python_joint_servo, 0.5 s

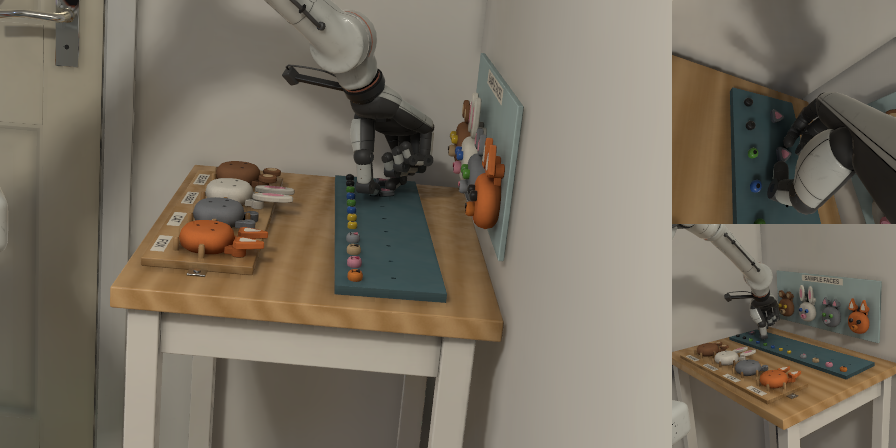R joints 3 41 85 32 27 -75, 799 29 1, 7 -12 -99, 85 53 0, 14, tips 24 41 154, 24 92 156, 9 61 106, -14 57 93, -30 56 84. Torso joints 435. Base. Camera 6 -1567 460, 39 88 -28, 92 -38 8
arm.servo_j([0.044, 0.718, 1.484, 0.551, 0.467, -1.314])
arm.gripper.move(0.014)
arm.move_thumb(0.024, 0.041, 0.154)
arm.move_index(0.024, 0.092, 0.156)
arm.move_middle(0.009, 0.061, 0.106)
arm.move_ring(-0.014, 0.057, 0.093)
arm.move_little(-0.030, 0.056, 0.084)
torso.move(0.435)
base.move(0.000, 0.000, 0.000)

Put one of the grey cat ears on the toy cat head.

arm.servo_j([0.044, 0.719, 1.477, 0.541, 0.472, -1.306])
arm.gripper.move(0.009)
arm.move_thumb(0.024, 0.047, 0.154)
arm.move_index(0.024, 0.089, 0.156)
arm.move_ring(-0.014, 0.058, 0.093)
